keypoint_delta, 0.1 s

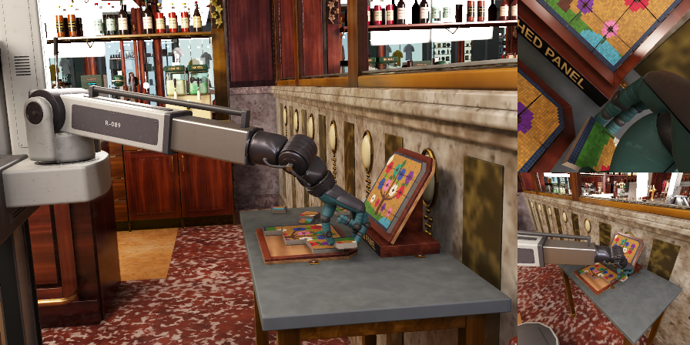R 178 354 1194, -1 100 4, 98 0 22, 43, tips 15 16 122, 23 75 123, 6 73 123, -8 28 65, -17 31 57. Base. Camera 410, -1 16 99, 100 4 0

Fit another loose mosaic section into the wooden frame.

R451501535516501500479499517t502520496i499489499m500490497r500500499l500500501 B500500500
